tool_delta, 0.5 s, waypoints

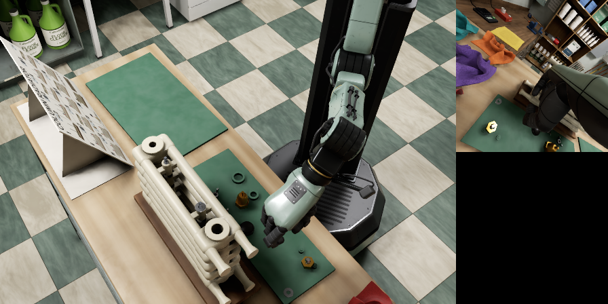R 128 958 504, -3 100 -2, -81 -4 -59, 12, tips 22 34 129, 23 79 131, 8 52 89, -14 48 80. Base. Camera 1126, 0 79 61, 100 0 0

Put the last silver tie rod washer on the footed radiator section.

R561522634504501502499t500500500i500500500m500500500r500500500 B500500500
